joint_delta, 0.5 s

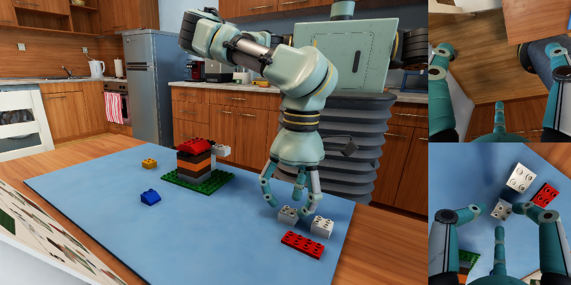R joints 95 22 -110 93 -111 85 -116, 513 -91 798, 0 0 -100, 95 -32 0, 46, tips 0 -31 147, 26 16 147, -27 15 147. L joints 112 50 -96 95 -118 124 -87, 496 302 1010, 0 0 -100, 0 -100 0, 142, tips 0 82 147, 71 -41 147, -71 -41 147. Torso joints 276. Base. Camera 945 -98 1050, -90 -32 -31, -34 94 0

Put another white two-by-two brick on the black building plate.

R481497494492488484507501t500500500i500500500m500500500 B500500500
